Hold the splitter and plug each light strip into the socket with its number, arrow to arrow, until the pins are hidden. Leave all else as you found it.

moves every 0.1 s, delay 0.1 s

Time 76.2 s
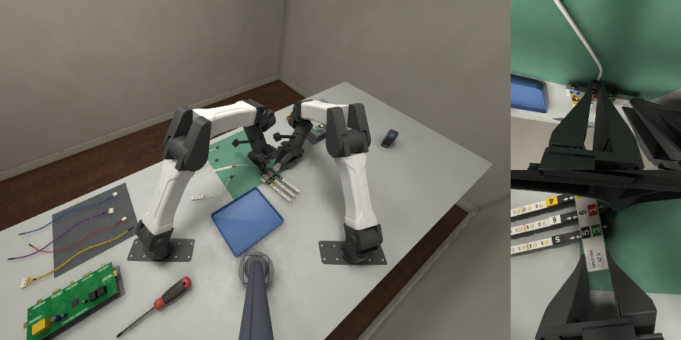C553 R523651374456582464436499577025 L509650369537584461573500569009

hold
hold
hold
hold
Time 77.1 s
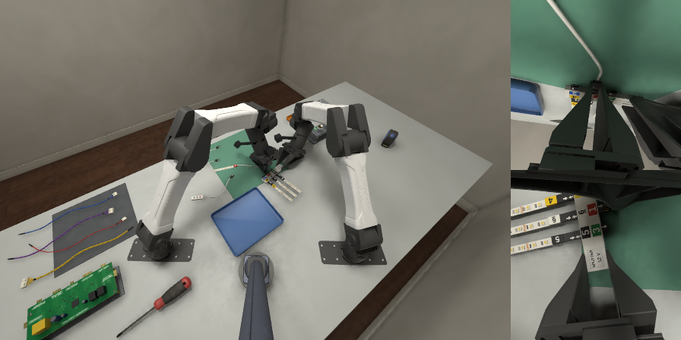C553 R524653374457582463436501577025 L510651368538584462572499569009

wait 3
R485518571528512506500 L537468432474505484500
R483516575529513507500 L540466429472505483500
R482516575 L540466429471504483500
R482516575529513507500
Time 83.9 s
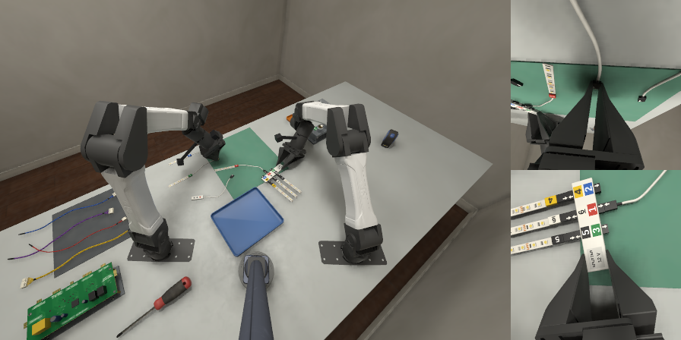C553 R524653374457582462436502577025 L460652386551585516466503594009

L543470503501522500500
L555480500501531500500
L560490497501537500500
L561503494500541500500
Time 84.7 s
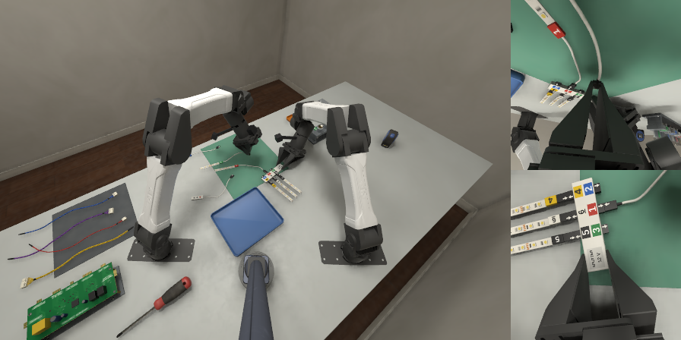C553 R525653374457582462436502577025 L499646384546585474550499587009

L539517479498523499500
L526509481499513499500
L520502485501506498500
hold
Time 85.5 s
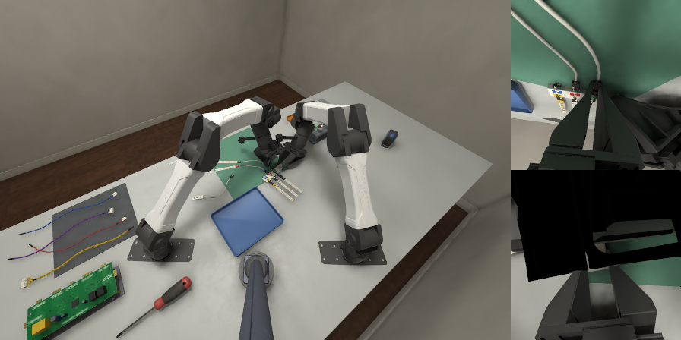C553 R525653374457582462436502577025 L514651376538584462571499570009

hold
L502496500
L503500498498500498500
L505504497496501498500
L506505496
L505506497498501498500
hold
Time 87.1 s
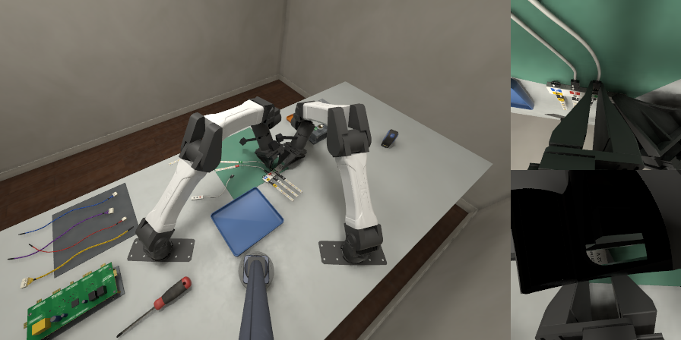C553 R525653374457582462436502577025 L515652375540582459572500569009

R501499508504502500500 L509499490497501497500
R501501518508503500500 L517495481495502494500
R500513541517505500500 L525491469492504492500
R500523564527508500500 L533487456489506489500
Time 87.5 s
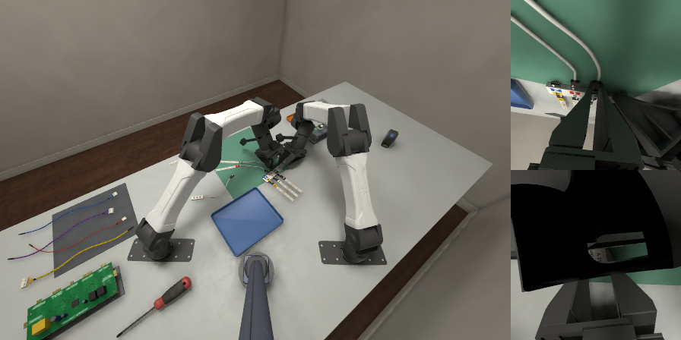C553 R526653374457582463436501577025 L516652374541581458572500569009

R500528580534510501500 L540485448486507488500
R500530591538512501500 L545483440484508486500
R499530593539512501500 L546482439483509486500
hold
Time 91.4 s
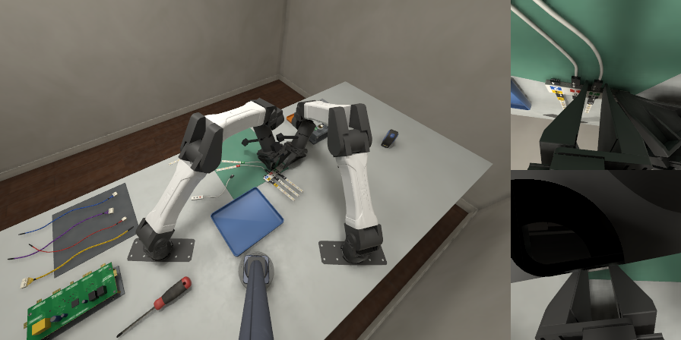C553 R526652374458583463436502577025 L518650371540582460572499569020

L470480482502492500509
L454485486502486501500
L444489492502480502500
L439493502502472502500
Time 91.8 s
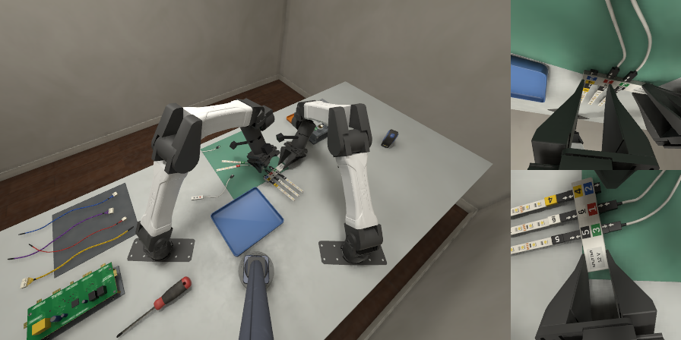C553 R526652374458583463436502577025 L502645366545583468559498581029

L441494511501466502500
L448495523501460502500
L456496533500457501500
L460502542499455499500
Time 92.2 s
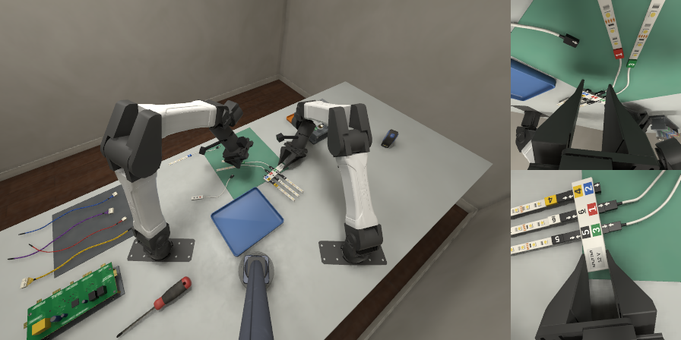C553 R526652374458583463436502577025 L482643375553585495511499599029

L460507548498455498500
L459507552499457496500
L460508553500461495500
L464510545500468495500
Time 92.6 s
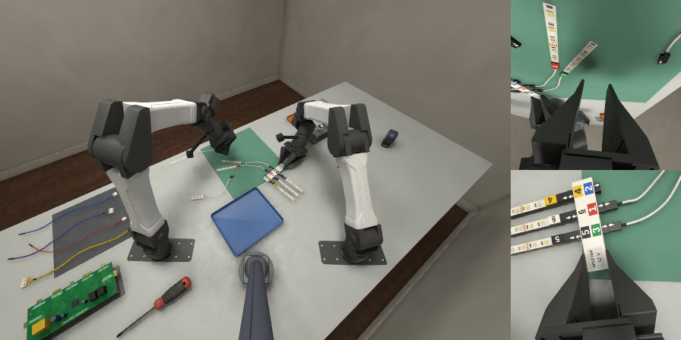C553 R526652374458583463436502577025 L469645392553582522461501592029

L468512537500474496500
L477512523500483497500
L487512513500491499500
L494510506500496500500
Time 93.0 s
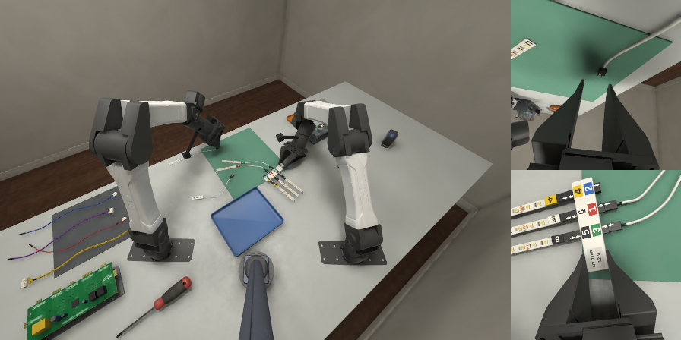C553 R526652374458583463436502577025 L459648403548580537436504577029

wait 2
L498507498
L499508498
L502512497
L503515497499499500495
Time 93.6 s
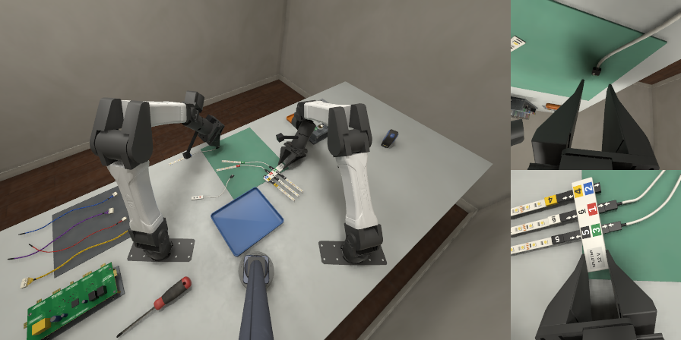C553 R526652374458583463436502577025 L458649404548579538435503576029

L503516498
L503515498499499501500
L502513499
L501512498
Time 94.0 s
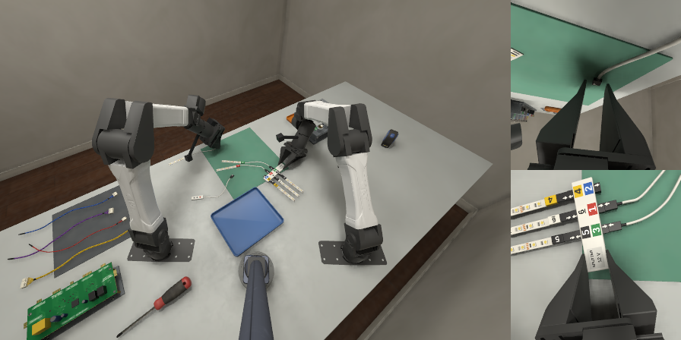C553 R526652374458583463436502577025 L459653404548579539434503575024

L500512498
L500512498499500500476
hold
L501513496
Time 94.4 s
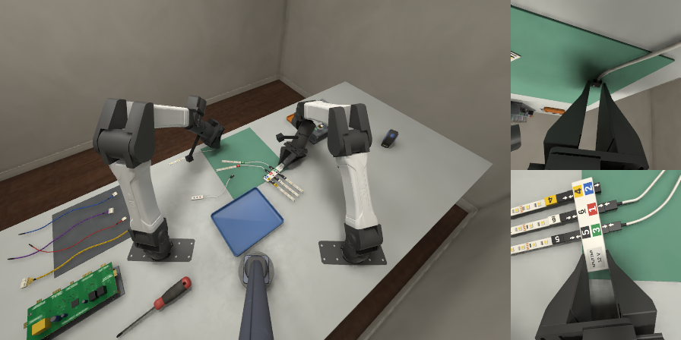C553 R526652374458583463436502577025 L459653405548578539434503575009

hold
hold
hold
L502494498499501500500
L507477498502504499500
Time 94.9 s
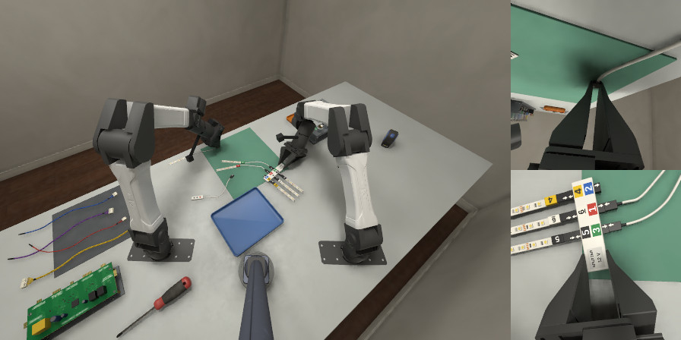C553 R526652374458583463436502577025 L460653405548578540434502575009

L520468490503515499500
L534466480504528499500
L542474473503536498500
L543484470502539498500
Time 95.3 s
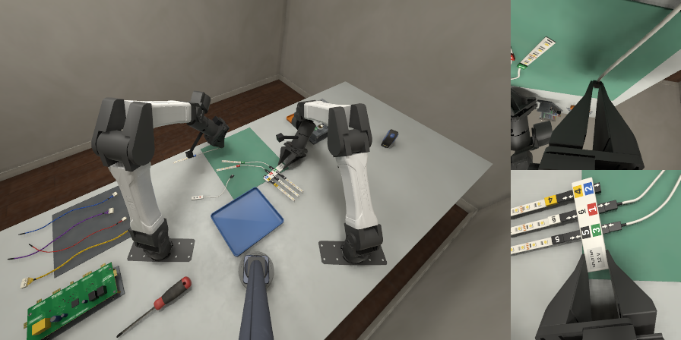C553 R526652374458583463436502577025 L470645397558578523460503592009

L544489467501541498500
L545494468501541498500
L544502466500541498500
L543509464499541499500
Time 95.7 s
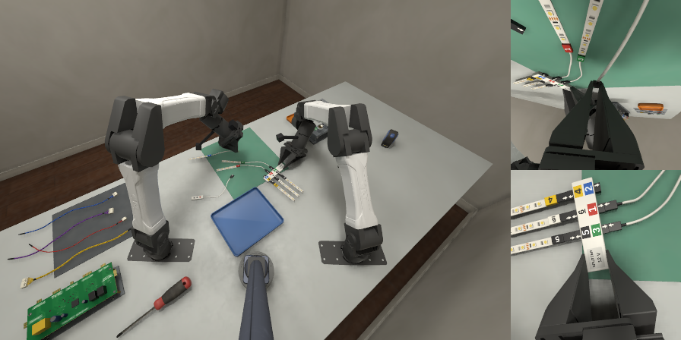C553 R526652374458583463436502577025 L486642384564576491515500599009

L541513463498540499500
L540514465499539498500
L535515470499533498500
L528516476499525499500
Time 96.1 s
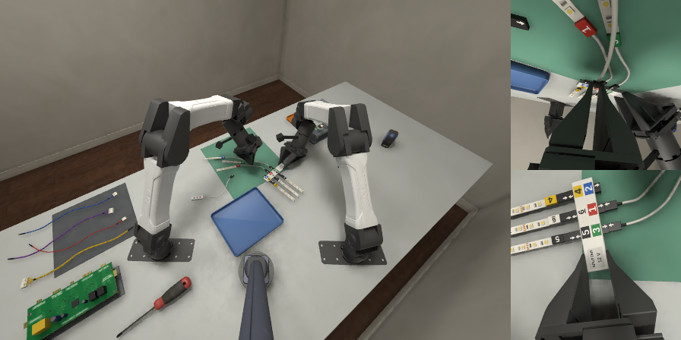C553 R526652374458583463436502577025 L499646372553576463557500582009

L520514483499515500500
L512509489500506500500
hold
L502504497
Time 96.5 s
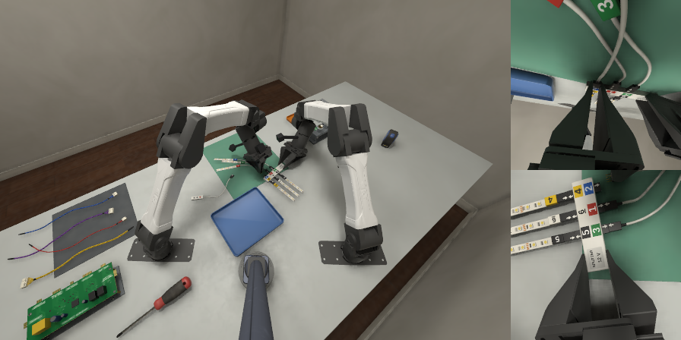C553 R526652374458583463436502577025 L506650367547575454571500571009

L500502498
L499502499500500500500
hold
hold
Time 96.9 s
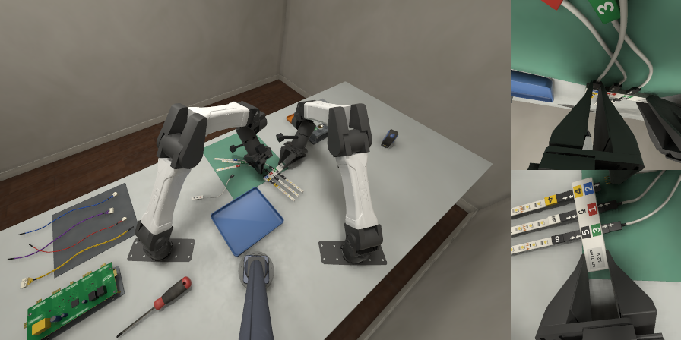C553 R526652374458583463436502577025 L506651366547575454571500571009

hold
L501503502
L503506504
L503507504500500499500
L501506506
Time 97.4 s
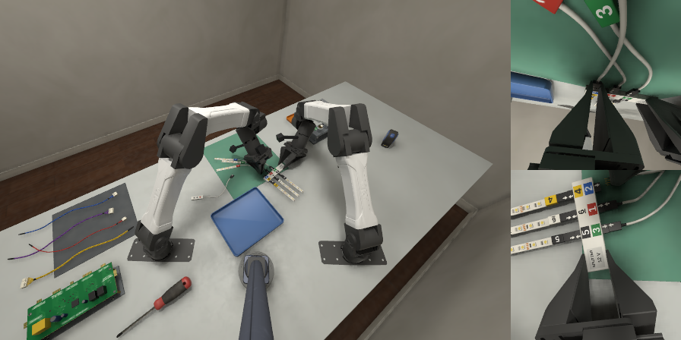C553 R526652374458583463436502577025 L506651367547575454571500571009

hold
hold
hold
L502499499501500500500
L504496496
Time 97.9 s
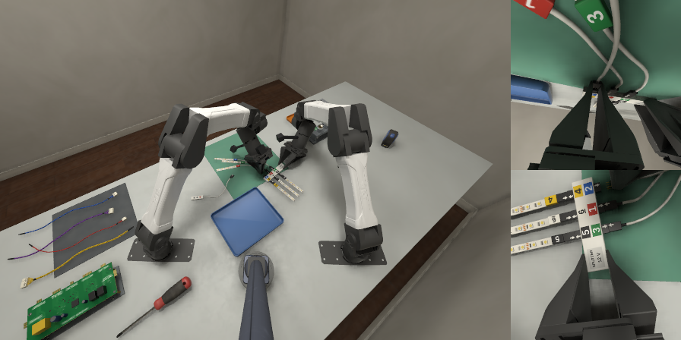C553 R526652374458583463436502577025 L507652367547575454571499571009

L503495496501500500500
L503495496501501500500
hold
hold
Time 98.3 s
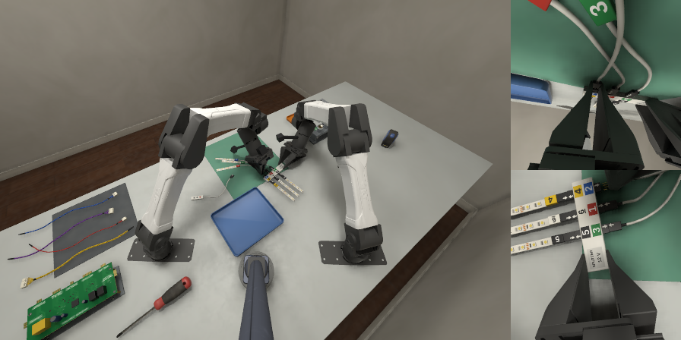C553 R526652374458583463436502577025 L508652366546575453571500570009

hold
hold
hold
hold
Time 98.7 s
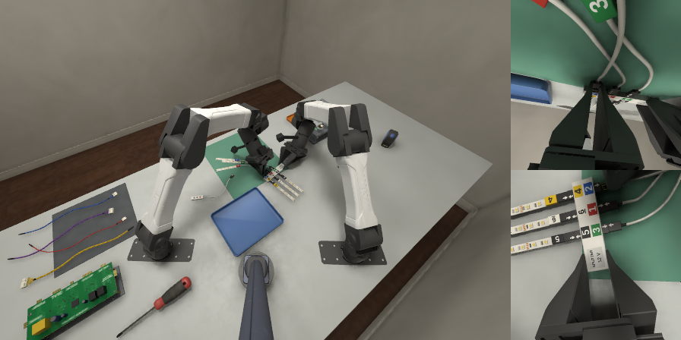C553 R526652374458583463436502577025 L508652366546575454571500570009

hold
hold
hold
hold
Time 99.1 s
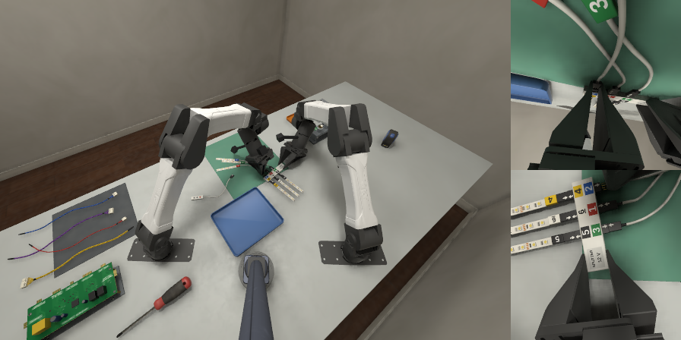C553 R526652374458583463436502577025 L508652366546575454571500570009

hold
hold
R500499506503502499500 L508495491498501497500
R500501513505503500500 L515494481496502495500
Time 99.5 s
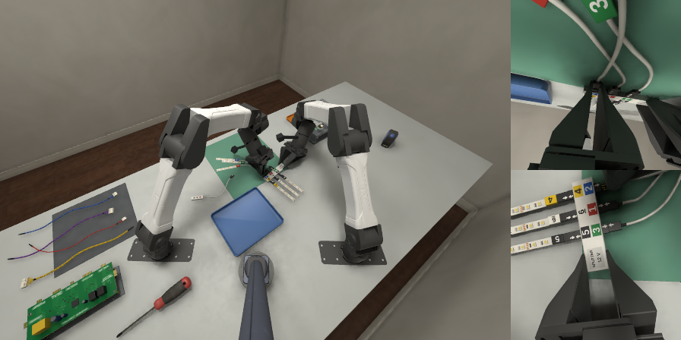C553 R526652375458583463436502577025 L508652366546575453571500570009

R502513532512507499500 L525490467492503492500
R504526551518511498500 L534486455488504490500
R504532562522513497500 L539483446484505488500
R502535568525515498500 L541482438481507487500
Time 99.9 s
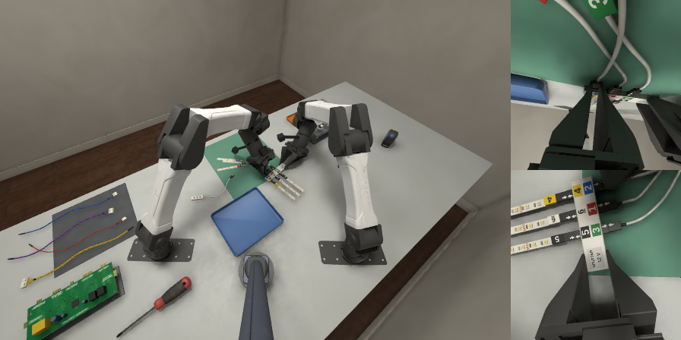C553 R528653376459584464437502578025 L510651365548575455570498572009

R501535570525515498500 L541482437481508486500
hold
hold
R497531574526516500500 L543480435479510486500
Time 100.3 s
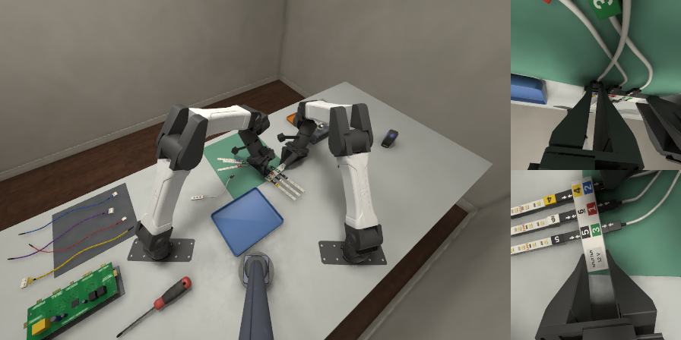C553 R528654376458584464437502578025 L510651364549575455570498572009

R495529578527517501500 L546478431478512485500
R494529579527518501500 L546477432477512485500
R494529579527518501500
L544477433
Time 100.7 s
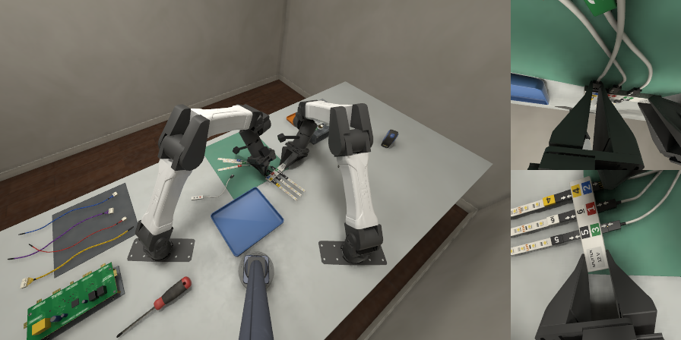C553 R528654376458584465436501577025 L511651364547575453572499569009

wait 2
R490526583528520503500 L546475429476508485500
R487523587530521504500 L549474425474508485500
R487523587
L548473426475508484500
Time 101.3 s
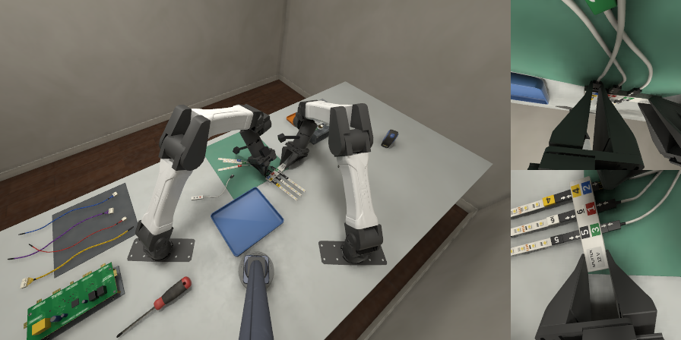C553 R528653376458584465436501577025 L511651363547575453572500570009

hold
R487523587
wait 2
R488519572525517504500 L527484455484505489500
R488518569524516504500 L512493477492503493500
L509494481493503494500
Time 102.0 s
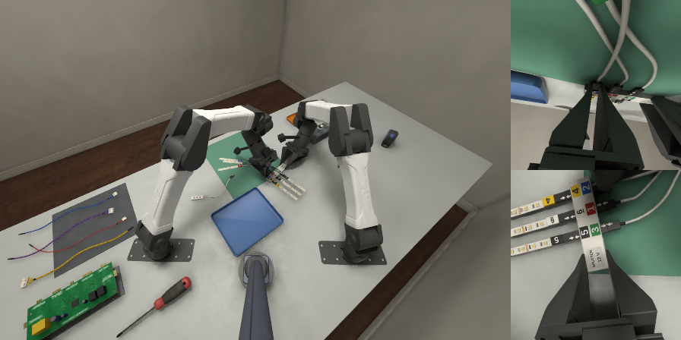C553 R528653376458584465437501577025 L511651363546576454571499570009

L510494479492502494500
hold
hold
hold
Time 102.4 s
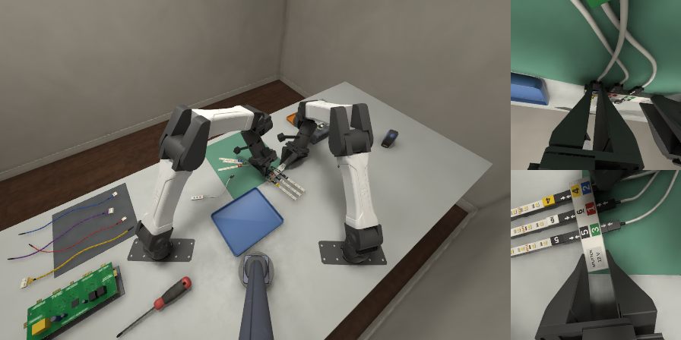C553 R528653376458584464438502578025 L511652364546576455571498570009

R494510535514507502500 L506497487495501497500
R500502507504501500500 L501501496499500500500
R501501501502500499500 L495504503500500502500
R501501502 L489507509500499503500
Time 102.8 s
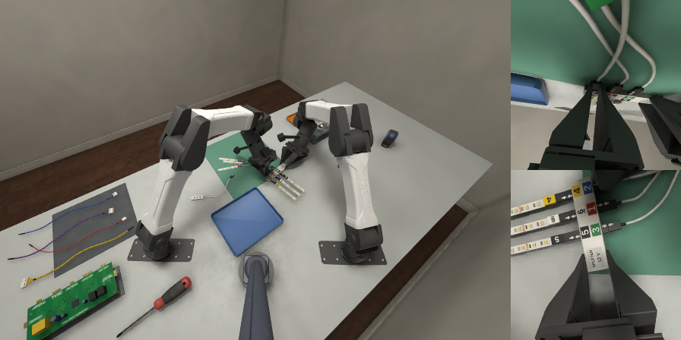C553 R528653375459583463437503578025 L510652365547577456571498571009

L487507512501499504500
R501502503 L487507514
L487508513501499504500
L488509511501498504514
